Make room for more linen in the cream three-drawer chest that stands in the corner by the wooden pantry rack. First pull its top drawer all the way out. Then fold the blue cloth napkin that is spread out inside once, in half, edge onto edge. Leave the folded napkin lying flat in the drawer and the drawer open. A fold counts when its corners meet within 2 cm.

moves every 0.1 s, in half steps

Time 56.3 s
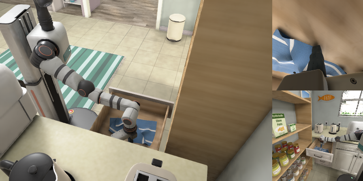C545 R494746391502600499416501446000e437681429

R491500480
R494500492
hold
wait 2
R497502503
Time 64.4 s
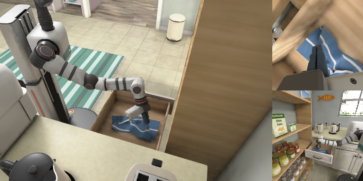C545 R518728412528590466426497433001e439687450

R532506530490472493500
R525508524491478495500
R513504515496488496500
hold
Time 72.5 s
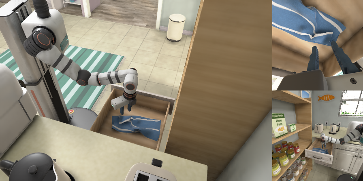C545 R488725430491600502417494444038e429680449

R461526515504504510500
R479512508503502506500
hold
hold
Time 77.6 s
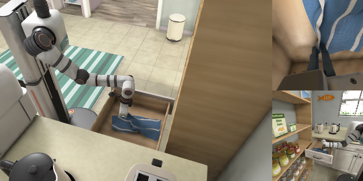C545 R479744440479598501495500400011e426684456

R499500501500500500489
hold
hold
hold
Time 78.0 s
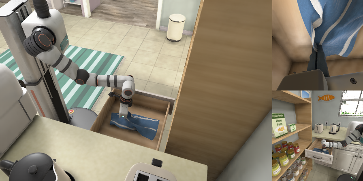C545 R479744440479598501495500400002e426684456

hold
hold
R498484493499502499500
R495468482
R492470468503506500500
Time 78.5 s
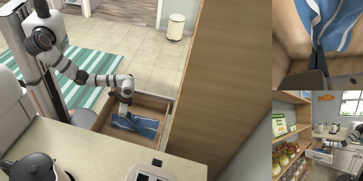C545 R479739437480598502493500400002e425685455

R492478459504510501500
R493480458503508500500
R495484465503506500500
R495492482503504500500
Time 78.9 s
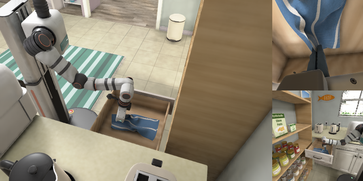C545 R478736428480598506487503401002e425684447

R498496496
hold
hold
hold
R499488501e500490500
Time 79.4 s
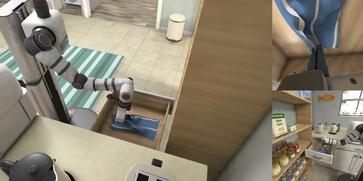C545 R478736428480598506487503401002e425684447

R499472501e500474500
R497460503e500462500
R497458503e500458500
R499464501e500462500
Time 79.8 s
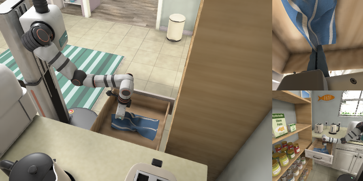C545 R478728428480598506487503401002e425677447

R499478501e500476500
hold
hold
hold
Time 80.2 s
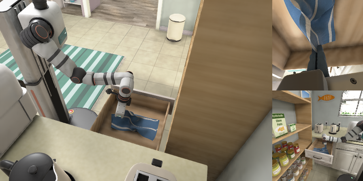C545 R478725428480598506487503401002e425674447

hold
hold
R494498489499504499500
R490498473497508497500
R485498464497508497500
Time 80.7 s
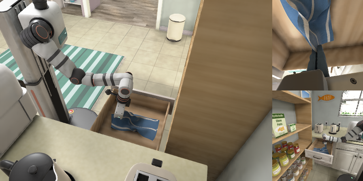C545 R477725425481598506484503401002e424674445

R486498459497508497500
R488498463497508497500
R488498472497508497500
R493498487
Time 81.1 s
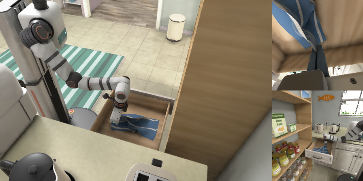C545 R474725417484599505479501402002e421675439

R497498497
hold
hold
R500498500
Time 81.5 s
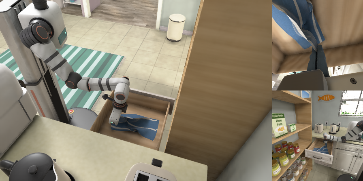C545 R474725416484599505478501402002e420675439

R501490490500494500500
R502482480500488500500
R504480473499486501500
R502480469497484503500
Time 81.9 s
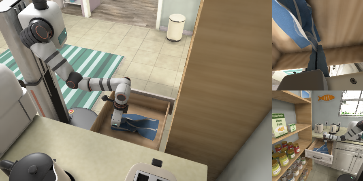C545 R475722411482598503487501401002e422673437

R504484465496480502500
R502488463496480502500
R501492465494482503500
R501496473493486502500
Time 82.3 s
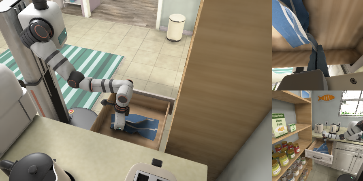C545 R476720403480598497502498400002e426670434

R500498486496492502500
hold
hold
hold
hold
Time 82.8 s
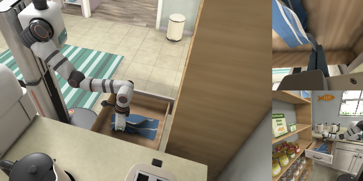C545 R476720402480598496504497400002e426669434

hold
R496514493492498500500
R490528485483496503500
R487536482480496506500
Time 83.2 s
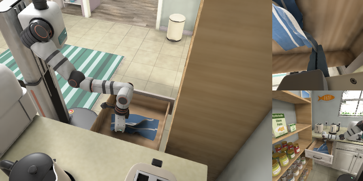C545 R475724399478597488506489401002e426670435

R484540482479496508500
R481540493480496509500
R479538508483500509500
R482526524489502506500
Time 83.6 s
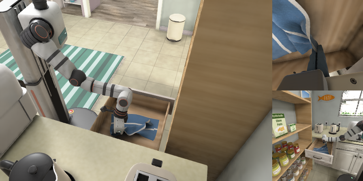C545 R471733399472593475508476403002e426671439

R488510541494504506500
R491502550499506507500
R491500550500506506500
R492498545502504504500
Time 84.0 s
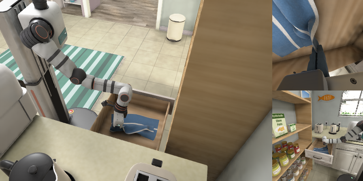C545 R469734409468591475505475403002e425674445

R494498538502504504500
R495498523
hold
R499500501
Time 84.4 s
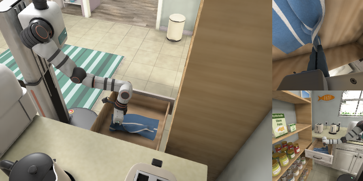C545 R469734413466591476504476403002e424674447

hold
hold
R498484490496500499500
R498470476491500497500
